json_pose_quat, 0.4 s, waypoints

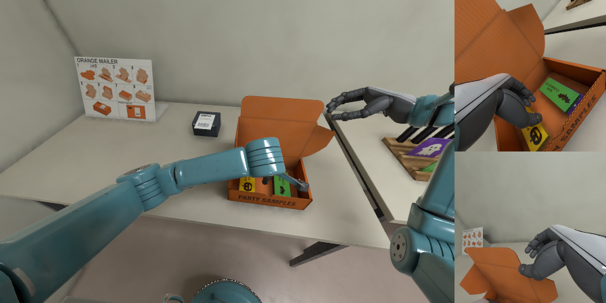R 558 -249 279, 8 86 -50, 100 -5 8, 26, tips 15 27 124, 21 68 125, 4 68 125. L 471 -97 85, -1 -2 -100, -96 28 0, 27, tips 15 -26 125, 21 -68 125, 4 -67 125. Base. Head 5 47. Camera 182 6 501, 68 6 -73, 9 -100 0
{"right": {"position": [0.558, -0.249, 0.279], "rotation": [0.319, -0.613, -0.612, -0.384], "gripper": 0.026, "thumb": [0.015, 0.027, 0.124], "index": [0.021, 0.068, 0.125], "middle": [0.004, 0.068, 0.125]}, "left": {"position": [0.471, -0.097, 0.085], "rotation": [0.010, 0.598, -0.801, 0.008], "gripper": 0.027, "thumb": [0.015, -0.026, 0.125], "index": [0.021, -0.068, 0.125], "middle": [0.004, -0.067, 0.125]}, "base": [0.000, 0.000, 0.000], "head": [0.086, 0.819]}

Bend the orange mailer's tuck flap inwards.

{"right": {"position": [0.558, -0.248, 0.278], "rotation": [0.318, -0.614, -0.612, -0.385], "thumb": [0.015, 0.026, 0.124], "index": [0.021, 0.067, 0.125]}, "left": {"position": [0.476, -0.108, 0.023], "rotation": [0.001, 0.596, -0.803, 0.001], "middle": [0.004, -0.067, 0.126]}}
